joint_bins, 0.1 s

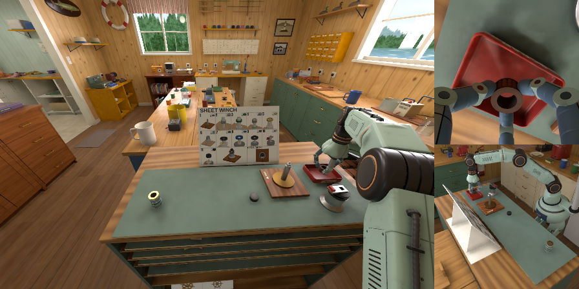R joints 30 37 52 6 80 -121, 537 -305 58, 1 0 -100, -1 100 0, 30, tips 0 -22 145, 20 12 146, -21 12 146. Torso joints 155. Base. Head -2 34. Camera 70 206 523, 82 -3 -57, -4 -100 0

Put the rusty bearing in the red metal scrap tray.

128 129 130 128 126 128 28 128 128 128 128 128 128 128 128 128 128 128 128 128 128 128
